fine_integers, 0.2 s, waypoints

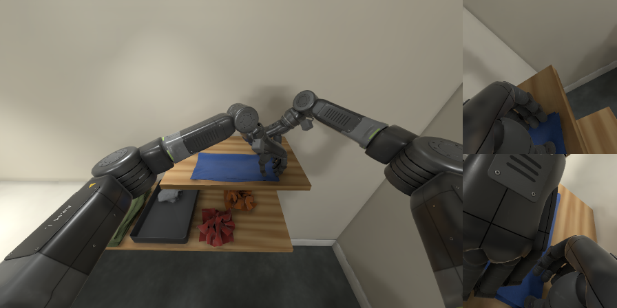R 574 -138 354, 0 0 -100, 14 99 0, 27, tips 15 26 125, 21 68 125, 4 68 126, -13 69 122, -27 71 110. L 470 -134 352, 0 0 -100, -14 99 0, 27, tips 15 -26 125, 21 -68 126, 4 -68 126, -13 -69 122, -28 -71 109. Base. Head 0 35. Camera 82 -2 707, 81 0 -58, 0 -100 0
57450,-13815,35444,-2262,-31332,0,2708,1522,2590,12460,2085,6821,12513,382,6775,12551,-1270,6884,12188,-2729,7088,10951,47011,-13383,35244,-2164,31321,30,2698,1500,-2594,12461,2062,-6821,12563,401,-6765,12552,-1253,-6887,12183,-2766,-7090,10902,0,0,0,11,6180

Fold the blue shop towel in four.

57508,-13635,35207,-2261,-31326,4,2750,1515,2600,12460,2084,6815,12515,361,6838,12473,-1275,6841,12188,-2752,7103,10966,47047,-13207,35223,-2169,31324,30,2822,1477,-2518,12460,2059,-6815,12564,399,-6758,12555,-1251,-6892,12180,-2758,-7096,10899,68,13,1,11,6178
